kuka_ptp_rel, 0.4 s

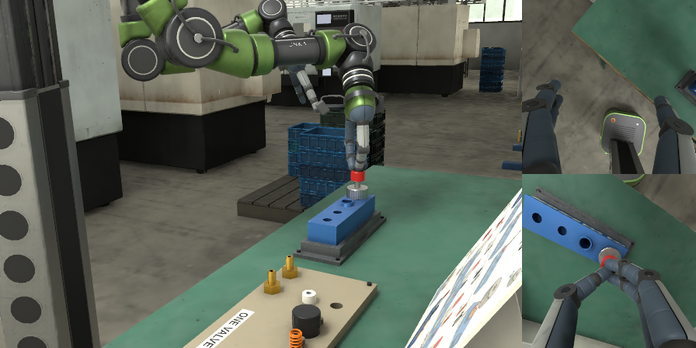R joints -24 24 67 -38 -105 -74, 570 -78 134, 0 -1 -100, -3 100 -1, 0, tips 0 -5 144, 12 3 145, -12 4 145. L joints 12 -4 116 40 -94 84, 506 237 219, 37 7 -93, 8 -100 -4, 126, tips 0 75 145, 12 -74 147, -12 -74 147. Torso joints 832. Base. Camera 376 -1107 397, 0 97 -26, 100 -1 -3

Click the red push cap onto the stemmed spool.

R: PTP_REL {A1 0.17, A2 0.49, A3 -2.20, A4 0.27, A5 1.38, A6 0.89}
R: SET_thumb({thumb_x 0.0, thumb_y 25.2, thumb_z -17.0})
R: SET_index({index_x 0.0, index_y -20.4, index_z -11.6})
R: SET_middle({middle_x 0.0, middle_y -20.3, middle_z -11.9})
L: PTP_REL {A1 -0.18, A2 0.34, A3 -0.40, A4 -0.11, A5 0.06, A6 0.15}
